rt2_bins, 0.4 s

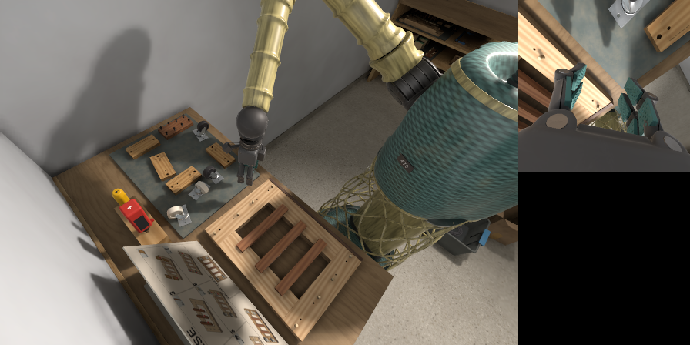R 642 -195 965, 0 0 -100, -55 -84 -1, 66. Base. Camera 821 259 1652, -25 -52 -81, -94 33 8

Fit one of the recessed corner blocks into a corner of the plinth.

0 154 54 134 129 128 66 102 128 128 128
